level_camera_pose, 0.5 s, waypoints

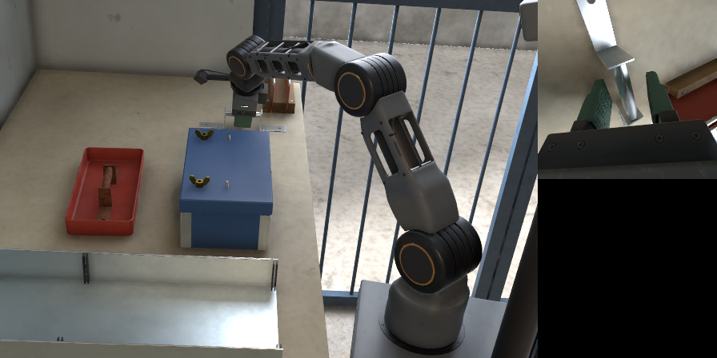R -7 791 1543, -3 90 43, 0 -43 90, 44. Base. Camera 1648, 3 53 85, 100 -6 0
R498698636497590543500457590044 B500500500

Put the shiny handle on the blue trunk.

R498698636496590543500457590000
